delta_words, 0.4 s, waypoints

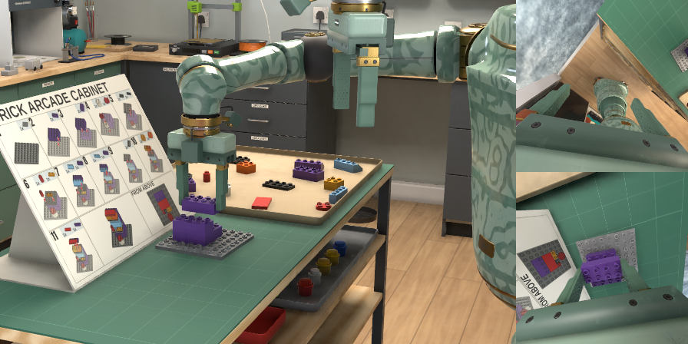R -93 428 1446, 0 100 -1, 91 -1 -42, 62. L 122 193 1072, 0 100 0, -15 0 99, 110. Base. Camera 499, 0 25 97, 100 -1 0

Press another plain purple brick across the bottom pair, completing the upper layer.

R right 1 down 17 near 1 close 10 L right 0 B500500500
